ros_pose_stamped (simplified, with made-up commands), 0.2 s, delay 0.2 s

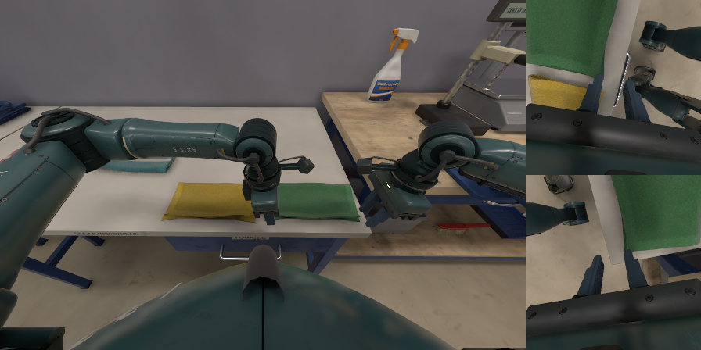R 336 -255 885, 0 14 -99, 100 -1 0, 31. L 341 -18 884, 0 -13 -99, -100 2 0, 31. Base. Head 0 46. Camera 110 0 1255, 70 0 -72, 0 -100 0
right_pose: {position: {x: 0.3357, y: -0.2547, z: 0.8854}, orientation: {x: -0.708, y: -0.702, z: -0.050, w: 0.051}}
right_gripper: {position: 0.0307}
left_pose: {position: {x: 0.3412, y: -0.0183, z: 0.8835}, orientation: {x: 0.700, y: -0.711, z: 0.047, w: 0.049}}
left_gripper: {position: 0.0308}
base: {forward: 0.0000, left: 0.0000, turn_left: 0.000}
head: {pan: 0.001, tilt: 0.798}

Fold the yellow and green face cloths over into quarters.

right_pose: {position: {x: 0.3414, y: -0.2543, z: 0.8908}, orientation: {x: -0.750, y: -0.657, z: -0.057, w: 0.047}}
right_gripper: {position: 0.0336}
left_pose: {position: {x: 0.3468, y: -0.0124, z: 0.8889}, orientation: {x: 0.743, y: -0.666, z: 0.052, w: 0.047}}
left_gripper: {position: 0.0326}
base: {forward: 0.0000, left: -0.0001, turn_left: 0.000}
head: {pan: -0.001, tilt: 0.798}
